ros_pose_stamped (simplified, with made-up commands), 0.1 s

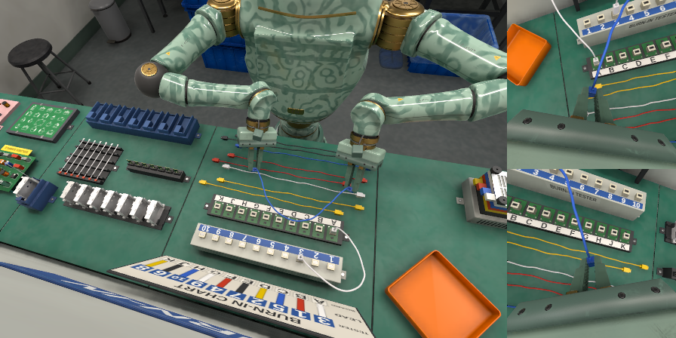R 417 -81 124, 55 0 -83, 39 -88 26, 13. L 429 209 138, 56 1 -83, -38 -89 -27, 13. Base. Camera 812 88 818, -47 -21 -86, -26 96 -9
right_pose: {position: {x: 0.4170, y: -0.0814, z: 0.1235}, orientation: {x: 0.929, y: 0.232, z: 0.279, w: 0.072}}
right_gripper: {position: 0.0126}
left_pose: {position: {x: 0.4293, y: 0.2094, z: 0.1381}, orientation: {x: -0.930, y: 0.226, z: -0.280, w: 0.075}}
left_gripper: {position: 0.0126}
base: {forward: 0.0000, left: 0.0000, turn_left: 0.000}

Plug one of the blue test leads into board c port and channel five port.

right_pose: {position: {x: 0.4445, y: -0.0457, z: 0.1202}, orientation: {x: 0.921, y: 0.128, z: 0.366, w: 0.034}}
right_gripper: {position: 0.0000}
left_pose: {position: {x: 0.4506, y: 0.2183, z: 0.1388}, orientation: {x: -0.921, y: 0.122, z: -0.366, w: 0.040}}
left_gripper: {position: 0.0000}
